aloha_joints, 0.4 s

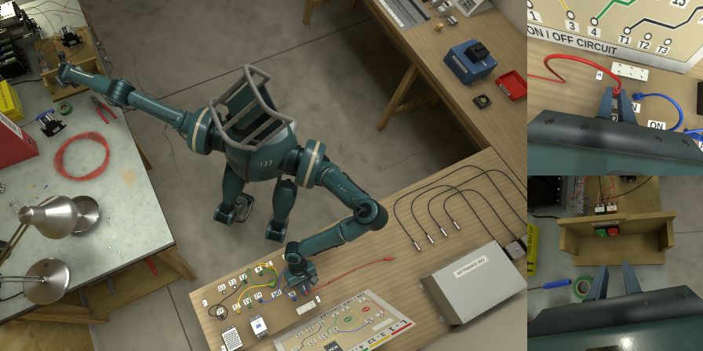R joints -13 127 -98 58 2 41 -147, -36 -871 192, -32 -46 -83, -82 57 0, 26. L joints -45 136 26 123 -114 65 -58, 458 337 70, 41 41 -82, 71 -70 0, 11. Torso joints 320. Base. Camera 665 229 1532, -38 -12 -92, -33 94 1
[-0.788, 2.375, 0.461, 2.145, -1.985, 1.132, -1.005, 0.10, -0.230, 2.211, -1.718, 1.006, 0.030, 0.717, -2.560, 0.23, 0.320, 0.000, 0.000, 0.000]

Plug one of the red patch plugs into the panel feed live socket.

[-0.803, 2.376, 0.460, 2.142, -1.992, 1.125, -1.000, 0.00, -0.231, 2.212, -1.718, 1.007, 0.030, 0.718, -2.560, 0.23, 0.319, 0.000, 0.000, 0.000]
